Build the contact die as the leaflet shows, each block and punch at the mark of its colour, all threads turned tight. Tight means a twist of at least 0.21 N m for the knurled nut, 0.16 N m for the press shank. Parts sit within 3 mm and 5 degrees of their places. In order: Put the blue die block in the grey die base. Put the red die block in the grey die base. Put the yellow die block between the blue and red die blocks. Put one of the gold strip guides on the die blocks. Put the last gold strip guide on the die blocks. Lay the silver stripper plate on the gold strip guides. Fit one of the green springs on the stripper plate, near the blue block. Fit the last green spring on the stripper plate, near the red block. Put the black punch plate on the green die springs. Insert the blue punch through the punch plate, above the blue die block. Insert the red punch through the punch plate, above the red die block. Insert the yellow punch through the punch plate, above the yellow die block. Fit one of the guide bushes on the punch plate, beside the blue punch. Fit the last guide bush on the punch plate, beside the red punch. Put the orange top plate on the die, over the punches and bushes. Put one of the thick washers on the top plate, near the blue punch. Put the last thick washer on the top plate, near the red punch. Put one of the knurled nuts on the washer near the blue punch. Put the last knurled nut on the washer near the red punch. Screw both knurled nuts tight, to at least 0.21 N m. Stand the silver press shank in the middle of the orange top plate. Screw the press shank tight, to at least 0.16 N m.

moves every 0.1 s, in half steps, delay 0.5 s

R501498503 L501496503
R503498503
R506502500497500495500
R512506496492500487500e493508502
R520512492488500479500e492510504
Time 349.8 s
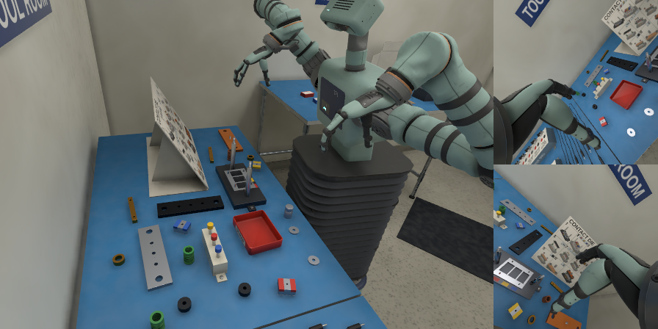C531 R510566487500600500402500481081t513490603i518589604m503590605e520515565 L554562385500600500598500519080t513510603i518411604m503410605e632564376

R530516487484500471500e487518506
R538516481479502461500e482524509
R546512477474504453500e480528514
R554504472467508442500e479532518
R560494467464512433500e477538518
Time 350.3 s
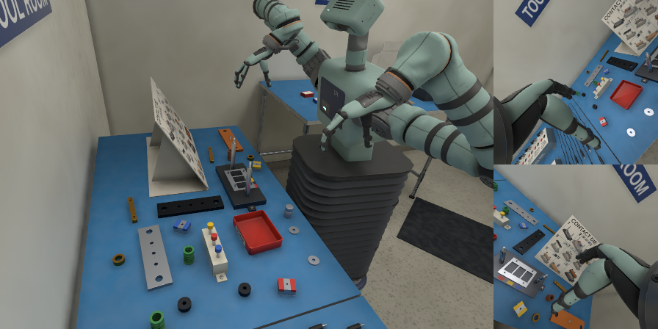C531 R511567486505600498402505481081t513490603i518589604m503590605e519516566 L554562385500600500598500519080t513510603i518411604m503410605e632564376

R561478464461518423500e474546521 L503496503
R557456462456524413500e475550523
R542434464454532404500e476554532
R520412465455540396500e478556533
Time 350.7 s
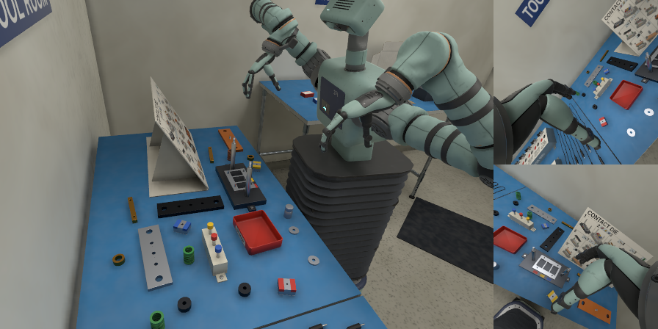C531 R519570481532593483406529480081t513490603i518589604m503590605e516520568 L554562385500600500598500519080t513510603i518411604m503410605e632564376

R489396471456546388500e480562533
R451390481456552380500e482566534
R411394495461556373500e486568535
R372410511465558366500e491566539
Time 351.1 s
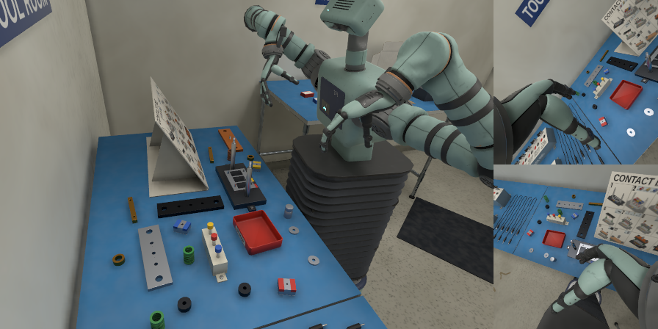C531 R534565472570554453432569477081t513490603i518589604m503590605e511529572 L554562385500600500598500519080t513510603i518411604m503410605e632564376

R337442531469560361500e495566539
R318480552472562359500
R313522572476564359500
R330556584478560359500e507560536
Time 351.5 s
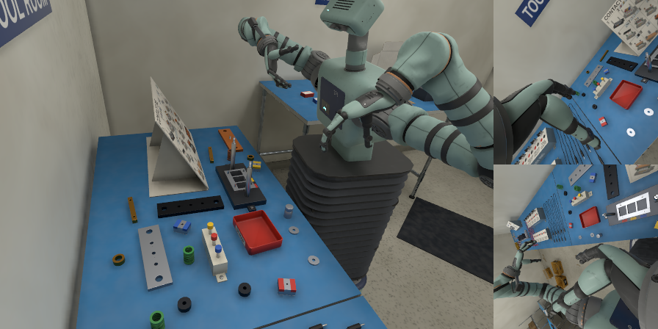C531 R531542464559474424492592462081t513490603i518589604m503590605e508541579 L554562385500600500598500519080t513510603i518411604m503410605e632564376

R366576590477552361500e509552530
R403592587478548366500e511546531
R434600588482546373500e512536527
R465604585487542382500e513530525
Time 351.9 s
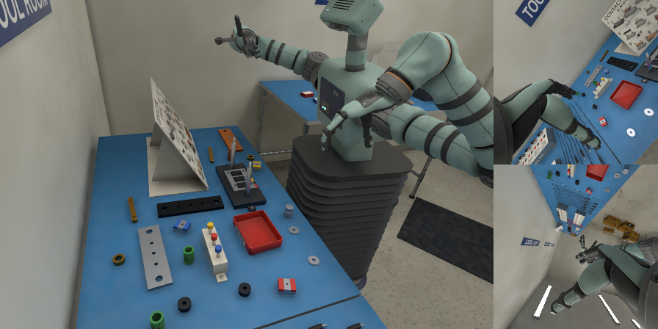C531 R495528469470438427550555433081t513490603i518589604m503590605e507554588 L554562385500600500598500519080t513510603i518411604m503410605e632564376

R493602582491540389500e513526523
R514596577496536399500e514524522
R531584570499532409500e514520522
R544572563502528420500e513516519
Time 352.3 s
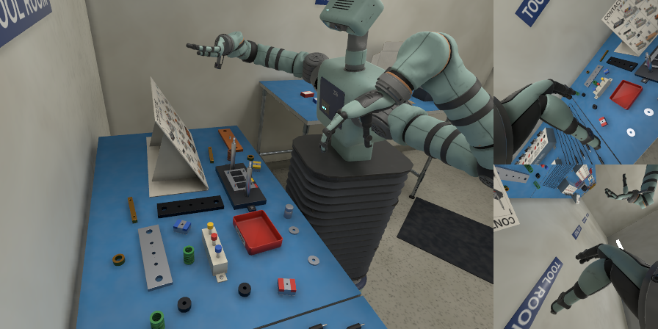C531 R462546488409499460540489409081t513490603i518589604m503590605e509565596 L554562385500600500598500519080t513510603i518411604m503410605e632564376

R550558557505524430500e511516517
R550544551506518439500e511512512
R547532543507514449500e509510511
R543524536508510458500e506508508
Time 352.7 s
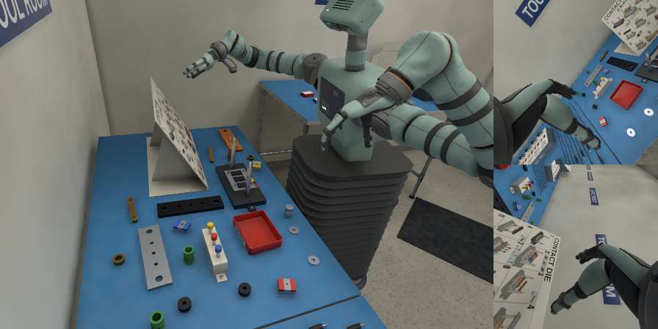C531 R459571506429569483491467406081t513490603i518589604m503590605e512571602 L554562385500600500598500519080t513510603i518411604m503410605e632564376

R535516529507508467500e504506506
R524508523506506477500e503504503
R518504517504504487500e502504501
R510500508502502494500
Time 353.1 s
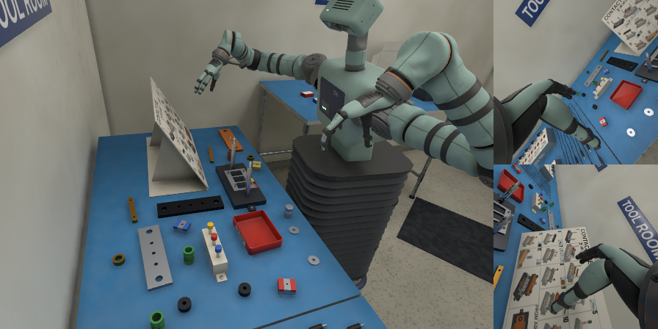C531 R471585519473596494461483410081t513490603i518589604m503590605e515574606 L554562385500600500598500519080t513510603i518411604m503410605e632564376

R503496503501500498500
hold
hold
hold
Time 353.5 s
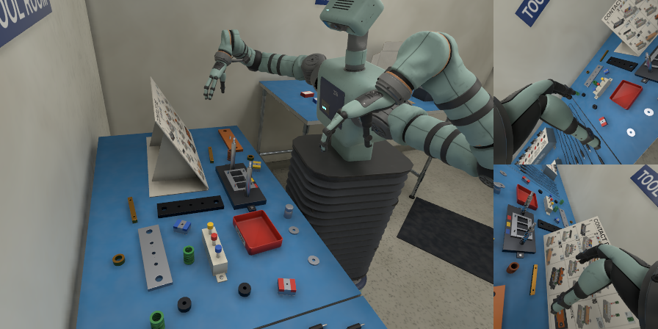C531 R479590525497600499453498412081t513490603i518589604m503590605e517576608 L554562385500600500598500519080t513510603i518411604m503410605e632564376

hold
hold
R505496504
hold
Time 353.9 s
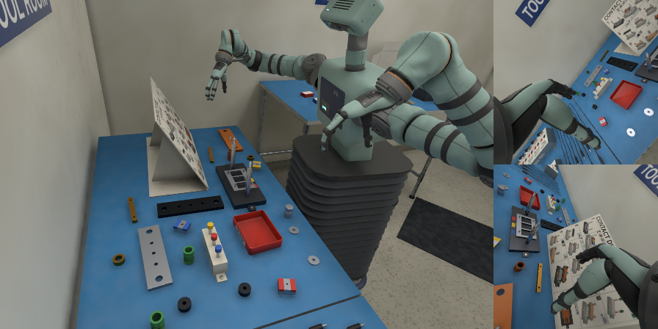C531 R480590526500600500452500412081t513490603i518589604m503590605e517576608 L554562385500600500598500519080t513510603i518411604m503410605e632564376

R504496501
R502496501
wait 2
L499498502
L495504503502502501500
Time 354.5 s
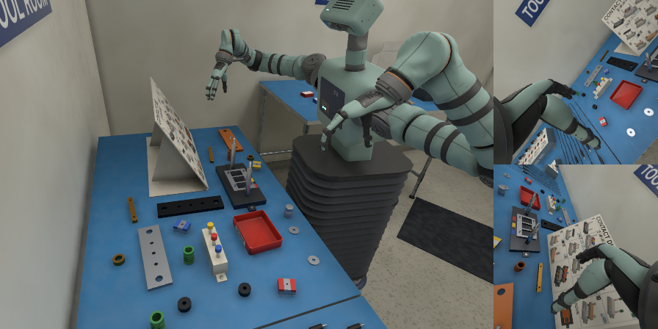C531 R480590527500600500452500412081t513490603i518589604m503590605e517575609 L554562385500600500598500519080t513510603i518411604m503410605e632564376

L486510504504504501500e483510494
L477516505506504502500e475516492
L468524508508506503500e472522490
L458528513509508503500e468522489
L450532517510510501500e456522487
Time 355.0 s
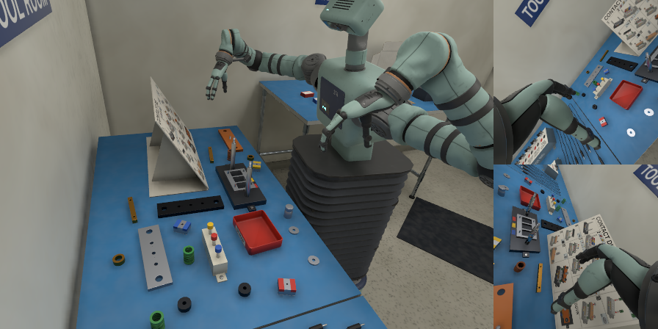C531 R480590526500600500452500412081t513490603i518589604m503590605e517575608 L553562385500600500598500519080t513510603i518411604m503410605e632564376

L444534523508514503500e449524487
Re495506496 L437536529508516503500e444524490
Re497504495 L431536536506516502500e438520490
L431532542503516503500e439514492
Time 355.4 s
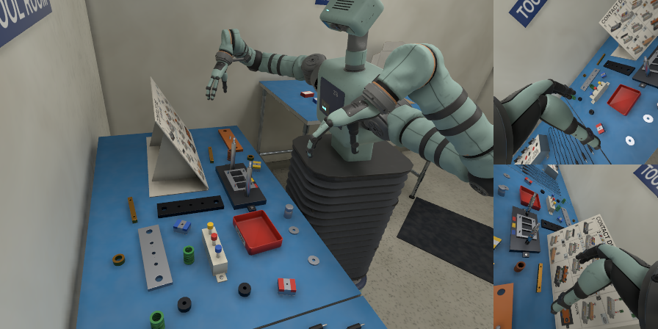C531 R480590526500600500452500412081t513490603i518589604m503590605e517576608 L547567387499600505599500515080t513510603i518411604m503410605e628568375

L433532547501518503500e434510495
L434528552499518502500e432506496
L436526550497518503500e435498499
L439524549495518503500e436492502
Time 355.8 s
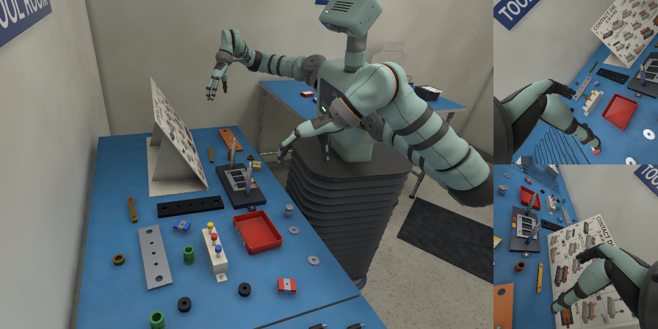C531 R480590526500600500452500412081t513490603i518589604m503590605e517576608 L533576392500599512600500504080t513510603i518411604m503410605e618573372

L447518545493516502500e444488502
L456516542492514504500e447486505
L464512536492512504500e458486505
L471510528492510504500e462488506
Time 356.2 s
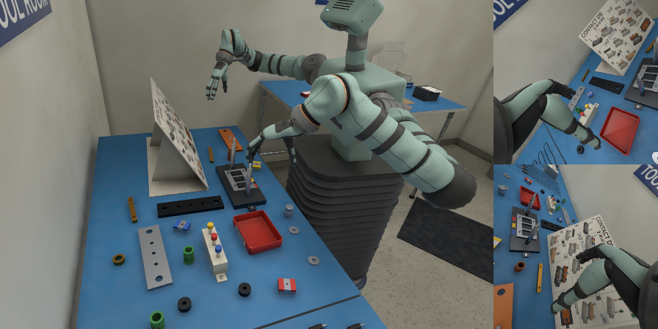C531 R480590526500600500452500412081t513490603i518589604m503590605e517576608 L518583402501599512600500491080t513510603i518411604m503410605e604574371

L477506524493508502500e471484505
L483504518493508502500e477484505
L490502511e484494503
L496500505497502501500e489498502
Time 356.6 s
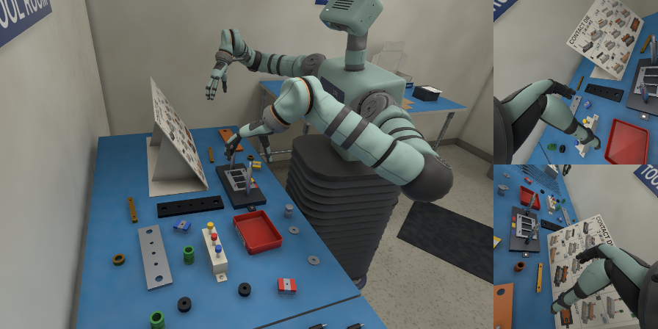C531 R480590526500600500452500412081t513490603i518589604m503590605e517576608 L507588411501600506598500479080t513510603i518411604m503410605e591570371

L499498502
hold
hold
hold
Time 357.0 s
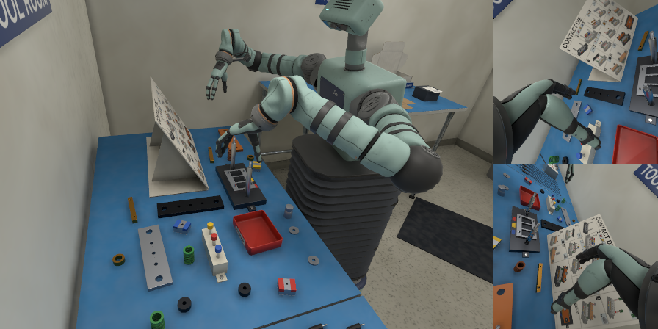C531 R480590527500600500452500412081t513490603i518589604m503590605e517576608 L501590415501600500596500473080t513510603i518411604m503410605e585566373

hold
hold
L504496501
L504494501
L504494501
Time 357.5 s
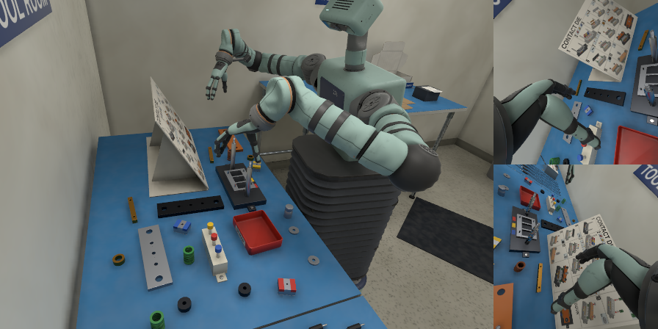C531 R480590527500600500452500412081t513490603i518589604m503590605e517576608 L501590416500600500596500473080t513510603i518411604m503410605e584566373

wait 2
L500500500m500501500
L486510497t500494501i500506501m500506500
L468526495t500489501i500511501m500512500
L434554488t500488501i500512501m500512500
L405578481t500488500i500511500m500512500
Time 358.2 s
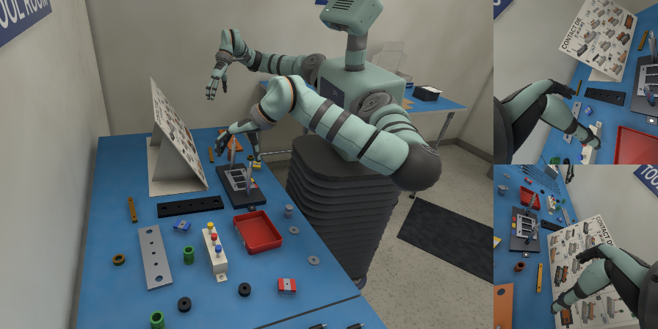C531 R480590527500600500452500412081t513490603i518589604m503590605e517576608 L501590416500600500596500473080t513510603i518411604m503410605e584565373

L387596479501500503500t500495500i500503500m500501500
L384602480t501480499i500512500m500507500
L403606482t500497500i500502500m500504500
L430606487t500488499i500508500m500506500
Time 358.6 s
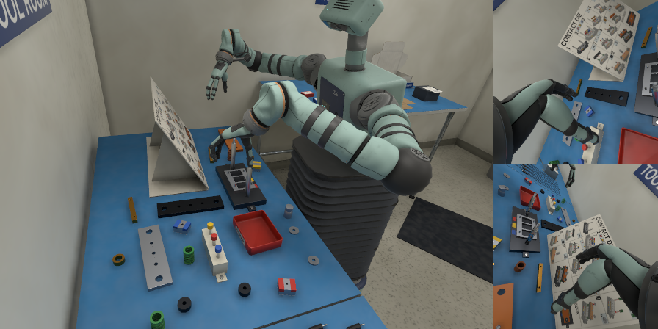C531 R480590527500600500452500412081t513490603i518589604m503590605e517576608 L496594415500600500596500473070t513503605i518420606m504419605e581568373

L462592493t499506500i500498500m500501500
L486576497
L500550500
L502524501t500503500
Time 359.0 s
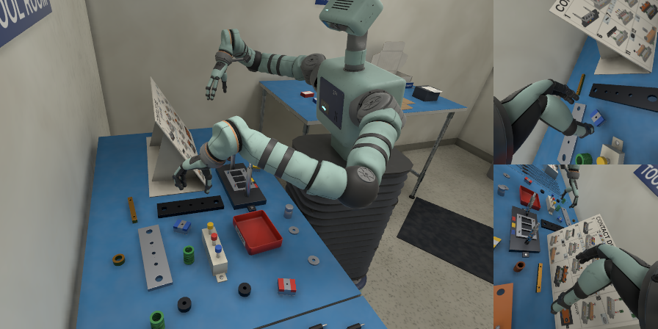C531 R480590526500600500452500412081t513490603i518589604m503590605e517576608 L471616410501600502596500472046t513488605i518431606m504427605e565584381

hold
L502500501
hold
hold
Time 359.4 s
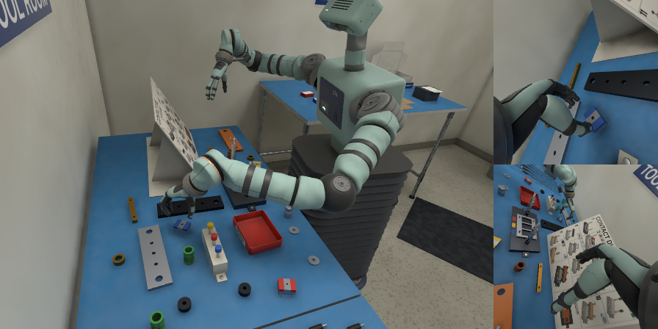C531 R480590527500600500452500412081t513490603i518589604m503590605e517576608 L464635408500600501596500472047t512490605i518430606m504430605e558595389

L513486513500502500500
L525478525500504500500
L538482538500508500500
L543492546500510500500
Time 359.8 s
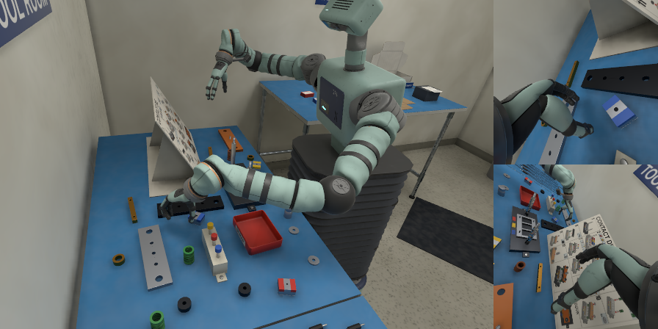C531 R480590527500600500452500412081t513490603i518589604m503590605e517576608 L464638408500600501596500473049t512492605i518430606m504430605e558597390

L533504534
L516512516
L506510506
hold
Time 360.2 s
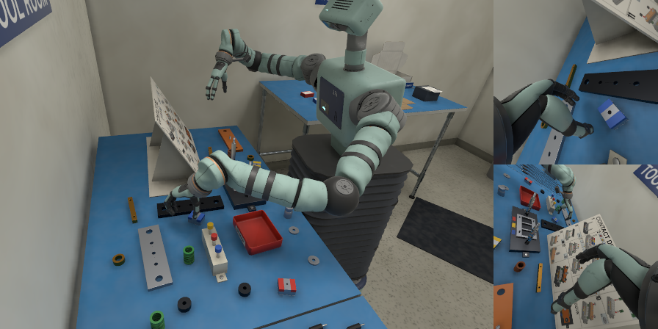C531 R480590527500600500452500412081t513490603i518589604m503590605e517576608 L467635412499600500596501471049t512492605i518430606m504430605e560597388

L502498501500502500500
hold
hold
L502506501
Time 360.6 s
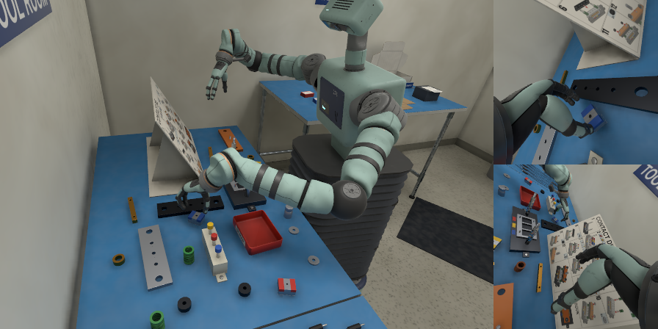C531 R480590527500600500452500412081t513490603i518589604m503590605e517576608 L472637418499600500594501467049t512492605i518430606m504430605e564598386

L504516501
L504524501
L504528501
L503520499
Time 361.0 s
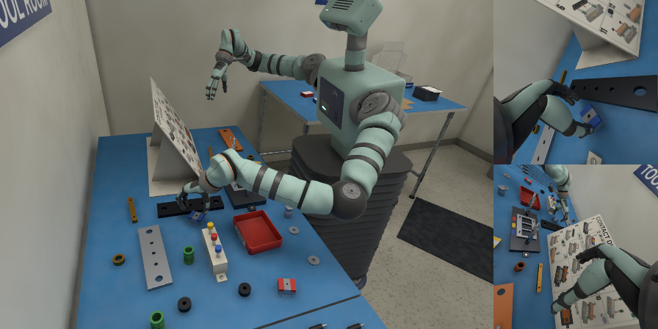C531 R480590527500600500452500412081t513490603i518589604m503590605e517576608 L472637418500600500594501466049t512492605i518430606m504430605e564598386

L502508501
hold
hold
Lt500497500i500501500m500503500
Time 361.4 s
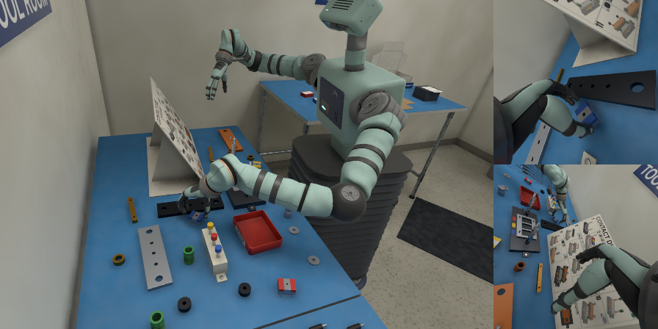C531 R480590527500600500452500412081t513490603i518589604m503590605e517576608 L473642418500600500594500466049t512492605i518430606m504430605e564600387

Lt500495500i500503500m500505500
Li500504500m500505500
Lt500495500i500504500m500505500
Lt500501500i500505500m500505500
Li500506500m500505500
Li500506500m500505500
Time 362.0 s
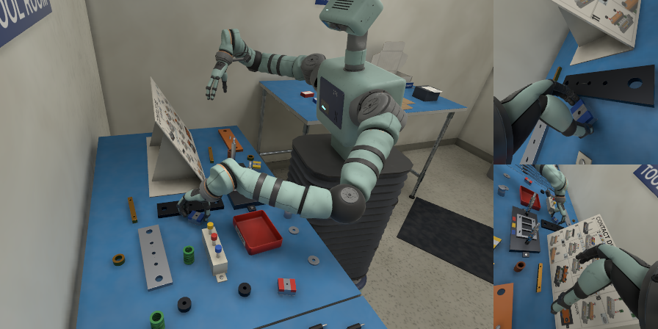C531 R480590527500600500452500412081t513490603i518589604m503590605e517576608 L473644418500600500594500466049t512491605i518430606m504430605e565601388

Li500507500m500500499
Lt501495499i500504499m500502499
Lt501484497i500510497m500505498
Lt502474495i499515495m500508498
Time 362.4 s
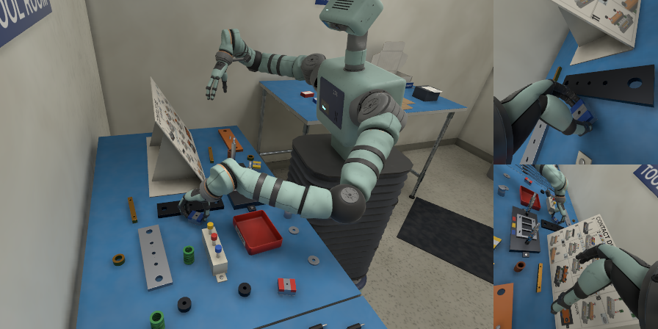C531 R480590527500600500452500412081t513490603i518589604m503590605e517576608 L473644418500600500594500466040t512488605i518435606m504437605e565601388

Lt502472493i499518494m500509497
Lt502472493i499519494m500510497
hold
hold
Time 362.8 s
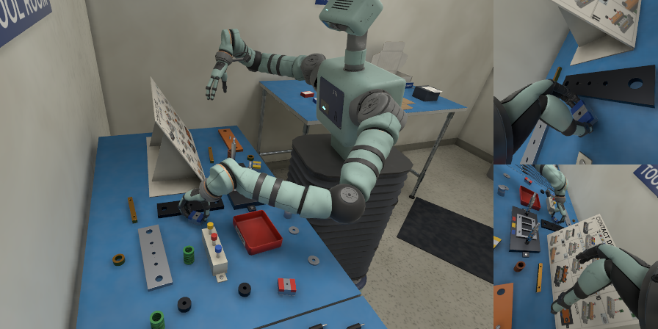C531 R480590527500600500452500412081t513490603i518589604m503590605e517576608 L472644418500600500594500466038t512490605i518440606m504439605e565601388

hold
hold
L505484504500498500500
L509466511500496500500
L518444534500488500500
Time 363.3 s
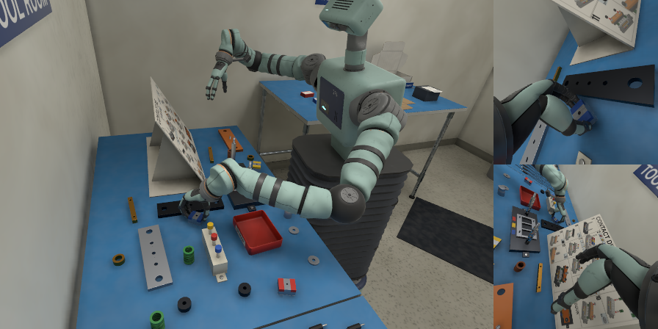C531 R480590527500600500452500412081t513490603i518589604m503590605e517576608 L473644418500600500594500466034t513487604i517441605m503440605e565601388

L531428559500478500500
L546436588500470500500
L556458608500462500500e475504519
L559478617501460498500
L561490620501458498500
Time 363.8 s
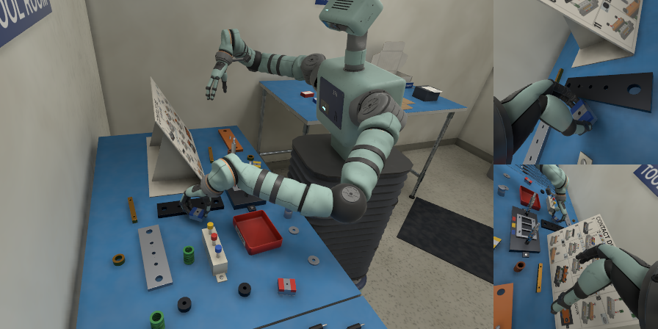C531 R480590526500600500452500412081t513490603i518589604m503590605e517576608 L474640420500600500595500469034t512487604i517441605m503440605e565600387

L561494620500458500500
L558494615500460500500
L549494597500466500500
L538496574500476500500
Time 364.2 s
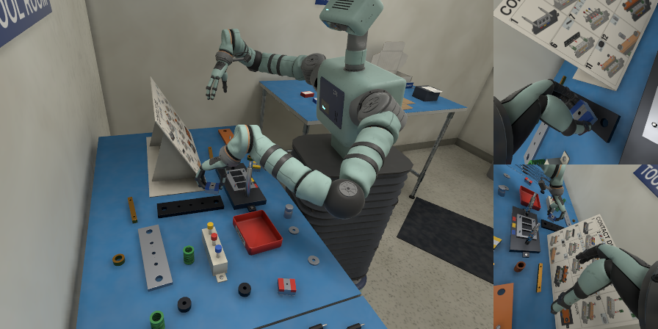C531 R480590527500600500452500412081t513490603i518589604m503590605e517576608 L484630440500600500600500493034t512487604i517441605m503440605e563597387

L523504544500486500500
L513512517501494498500
L507508504
hold
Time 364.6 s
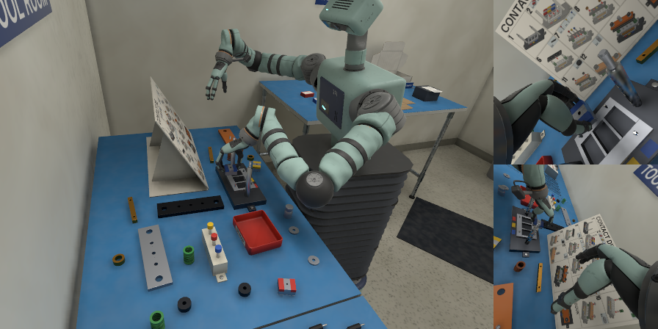C531 R480590527500600500452500412081t513490603i518589604m503590605e517576608 L496629465500600500597500524034t512487604i517441605m503440605e550601400

hold
hold
L503496499
L503498497
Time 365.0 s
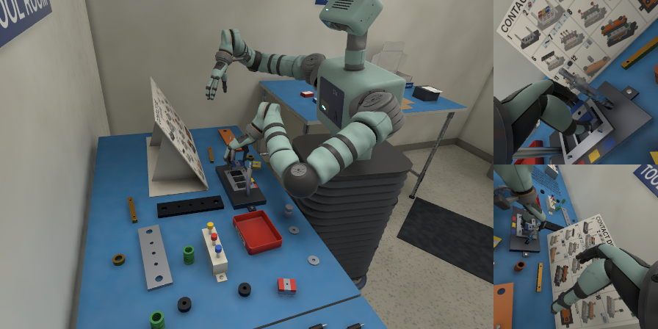C531 R480590527500600500452500412081t513490603i518589604m503590605e517576608 L500631473500600500595500533034t512487604i517441605m503440605e543602409

L501502496
L501508496503498499500
L503514497
L503516499500500500500
L502510501t501472493i500518495
L503506499t500479496i500514497m500508498
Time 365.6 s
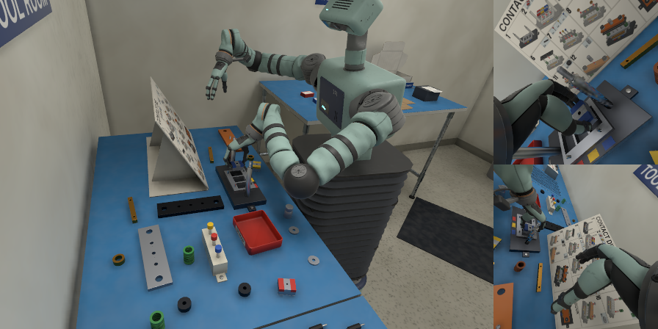C531 R480590527500600500452500412081t513490603i518589604m503590605e517576608 L500632473500600500595500532034t512487604i517441605m503440605e543603409

Lt500493499i500505499m500503499
L504496499t501501500i499500500m500500499
Lt500502500i499499500m500499500
Lt500503500i500498500m500499500
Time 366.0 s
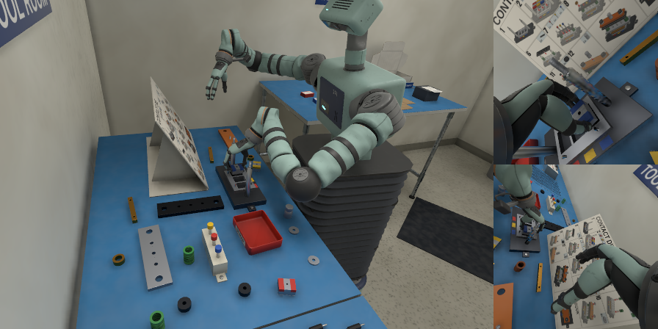C531 R480590527500600500452500412081t513490603i518589604m503590605e517576608 L500635472501600501594499533034t512487604i517441605m503440605e545605409

Lt500503500i500498500m500498500
Lt500507500i500493500m500494500
Li500490500m500493500
L503484499t500508500i501489499m500495500
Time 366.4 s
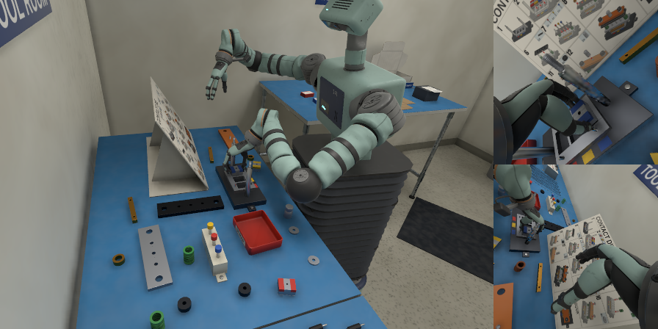C531 R480590527500600500452500412081t513490603i518589604m503590605e517576608 L500636472501600501594499533035t512488604i517440606m503439605e545606409

L503470499i501488499
L500462500t500501500i501496500
L502460501t500497500i500502500
L504470501
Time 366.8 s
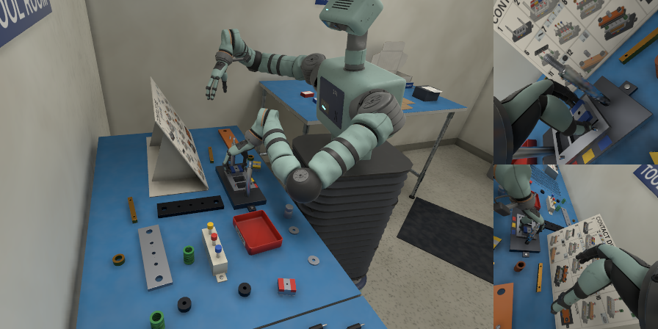C531 R480590527500600500452500412081t513490603i518589604m503590605e517576608 L500636472501600501594499533038t512487604i517438605m503436605e545606409

L503486499i500503500
hold
Lt500499500
hold
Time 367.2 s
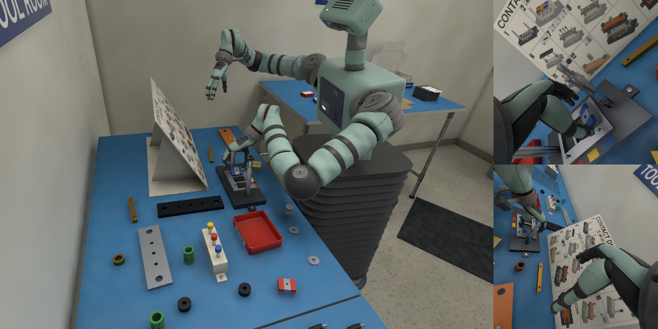C531 R480590527500600500452500412081t513490603i518589604m503590605e517576608 L500632472501600501594499533053t512494604i518427605m503431605e543602409

hold
Li500499500
Lt500503501i499496501m500506498
Lt500509501i497489501m501521488
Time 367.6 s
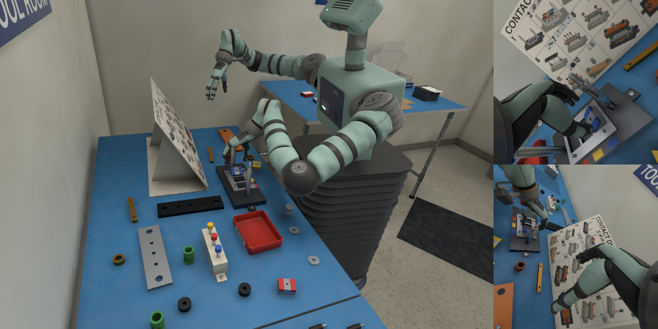C531 R480590527500600500452500412081t513490603i518589604m503590605e517576608 L500628472501600501594499533048t512491604i518431605m503431605e542600409

Lt500515500i496484500m502530472
Lt500516498i496485498m502523466
Lm501512471
hold
Lm500501493
hold
Lt501492501i500504501
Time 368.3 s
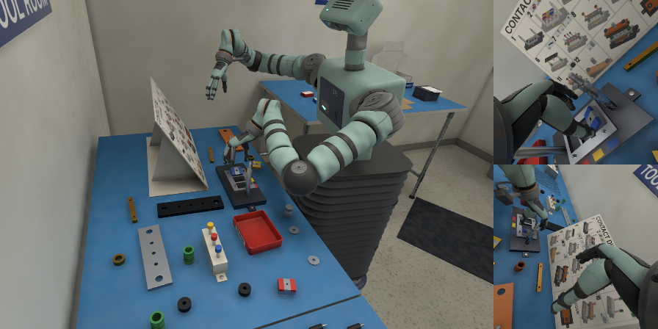C531 R480590527500600500452500412081t513490603i518589604m503590605e517576608 L500628472501600501594499533051t512499605i515420606m504452592e542600409

L505498491499500502500t501486501i500509501e508512496
L504502487t500485501i500511501
L503508491t500489500i500513500
L503508497i500505500
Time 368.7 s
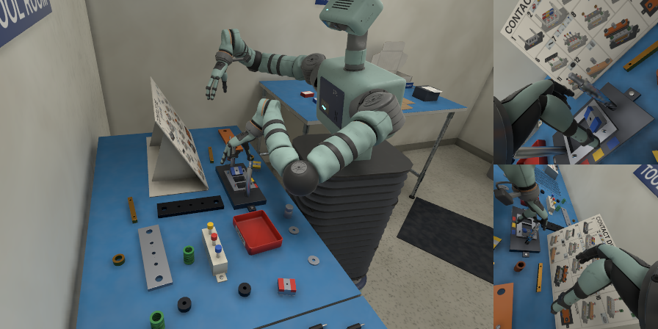C531 R480590527500600500452500412081t513490603i518589604m503590605e517576608 L500628472501600501594499533060t512510603i513411604m505463563e542600409

Li500505500
Lt500495500i500504500
Lt500499500i500501500
Lt500501500i500501500
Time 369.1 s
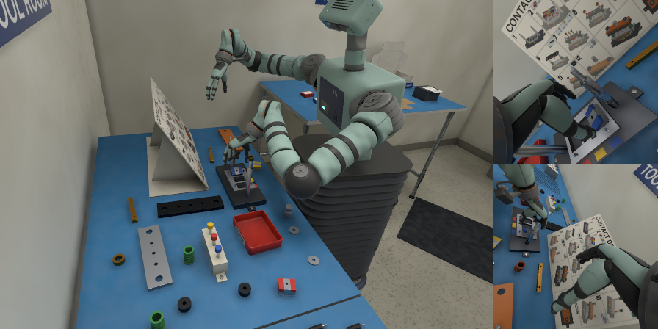C531 R480590527500600500452500412081t513490603i518589604m503590605e517576608 L500629470500600501594500533041t513496604i513422605m505463563e543601408

Lt500502500
hold
hold
L503498499
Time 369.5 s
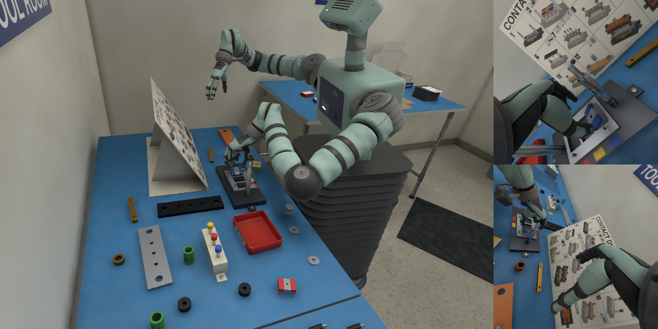C531 R480590527500600500452500412081t513490603i518589604m503590605e517576608 L500630470500600501594500533032t513491604i513429605m505463563e544603408

L503500497
L503504497
L503512497
L503522499
L503526499
L503522499
L503514499
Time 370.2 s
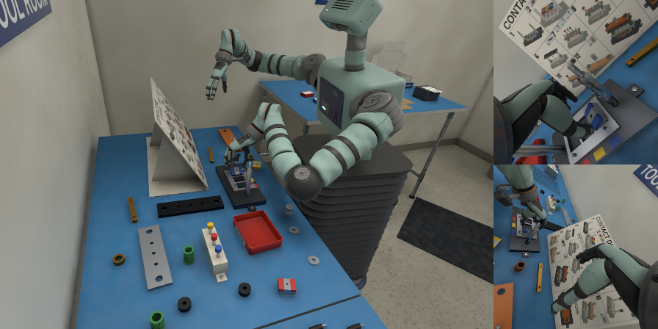C531 R480590527500600500452500412081t513490603i518589604m503590605e517576608 L500631470500600501594500533033t513492604i513429605m505463563e544603407

L502506501
L502500501
hold
Lt500497500i500503500
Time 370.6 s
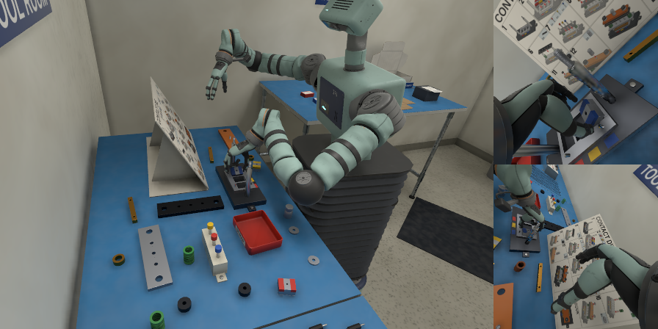C531 R480590527500600500452500412081t513490603i518589604m503590605e517576608 L500636470500600501594500533033t513492604i513429605m505463563e546606407

Lt500495500i500505500
Lt500495500i500505500
Lt499500500i500505500
Lt500501500i500505500
Li500505500
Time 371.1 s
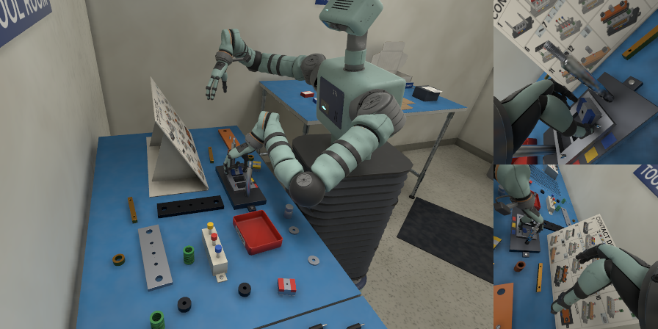C531 R480590527500600500452500412081t513490603i518589604m503590605e517576608 L500638470500600501594500533033t513492604i513429605m505463563e547607408

Li499505500
Li499505500
Li500505500
Li500503500
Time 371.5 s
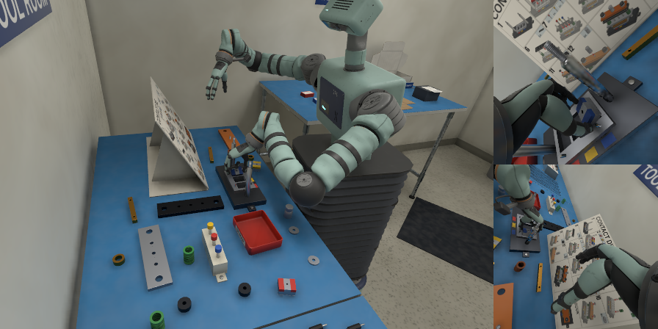C531 R480590527500600500452500412081t513490603i518589604m503590605e517576608 L501638470500600501594500533029t513490604i513435605m505463563e547607407

Lt501486499i502512497m500500499
Lt502473495i504523492m500500497
Lt503464490i505531486
Lm500500497
